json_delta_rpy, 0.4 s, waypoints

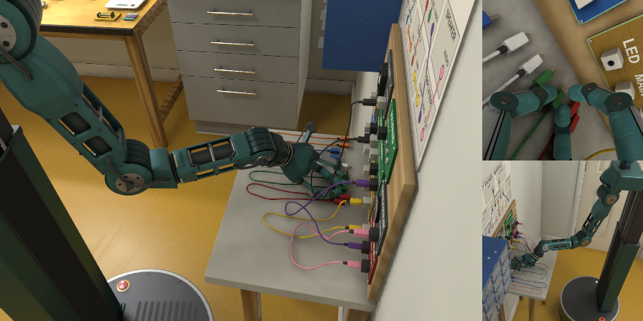R 615 122 20, 83 -17 -53, 9 -90 43, 16, tips 0 -16 153, 14 8 153, -14 8 152. Camera 447 -539 746, -6 72 -69, 100 3 -6

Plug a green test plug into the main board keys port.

{"arm": {"position": {"x": 0.8, "y": -0.2, "z": -5.1}, "rotation": {"roll": 0.1, "pitch": 0.0, "yaw": 0.1}, "grip": 0.00, "thumb": {"thumb_x": 0.0, "thumb_y": 7.6, "thumb_z": -3.0}, "index": {"index_x": -9.3, "index_y": -5.8, "index_z": -4.1}, "middle": {"middle_x": 7.6, "middle_y": -4.4, "middle_z": -3.5}}}
